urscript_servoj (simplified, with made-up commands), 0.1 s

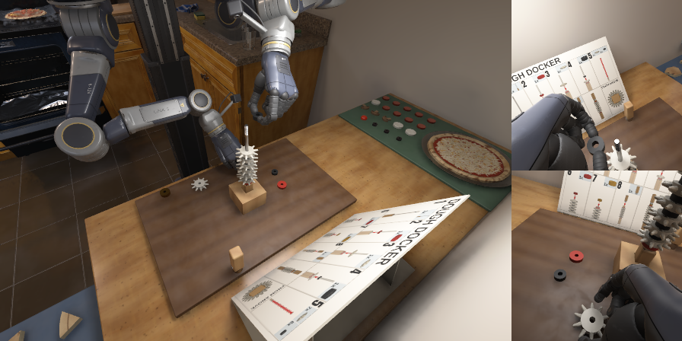R joints 25 53 -107 108 8 -74 112, 406 52 48, 5 40 -91, 99 -12 0, 31, tips 15 15 124, 15 78 126, 7 43 74, -10 40 66, -21 39 60. L joints 37 104 -86 99 83 -53 69, 524 14 296, -6 -40 -91, -99 14 0, 9, tips 18 -29 106, 18 -61 108, 7 -44 66, -10 -42 59, -22 -40 53. Torso joints 585. Base. Camera 878 -225 584, -57 39 -72, 55 84 2
right: servoj([0.4394, 0.9252, -1.8690, 1.8916, 0.1454, -1.2939, 1.9471])
right: rq_move(174)
right: set_thumb([0.015, 0.015, 0.124])
right: set_index([0.015, 0.078, 0.126])
right: set_middle([0.007, 0.043, 0.074])
right: set_ring([-0.010, 0.040, 0.066])
right: set_little([-0.021, 0.039, 0.060])
left: servoj([0.6497, 1.8148, -1.5029, 1.7257, 1.4406, -0.9289, 1.2081])
left: rq_move(232)
left: set_thumb([0.018, -0.029, 0.106])
left: set_index([0.018, -0.061, 0.108])
left: set_middle([0.007, -0.044, 0.066])
left: set_ring([-0.010, -0.042, 0.059])
left: set_little([-0.022, -0.040, 0.053])
set_torso([0.585])
set_base([0.000, 0.000, 0.0000])

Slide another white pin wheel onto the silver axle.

right: servoj([0.4397, 0.9207, -1.8692, 1.8871, 0.1413, -1.2965, 1.9518])
right: set_ring([-0.011, 0.040, 0.066])
left: servoj([0.6356, 1.8154, -1.5062, 1.7241, 1.4313, -0.9310, 1.2229])
left: rq_move(239)
left: set_thumb([0.017, -0.030, 0.106])
left: set_index([0.019, -0.057, 0.106])
set_base([0.000, 0.000, -0.0001])
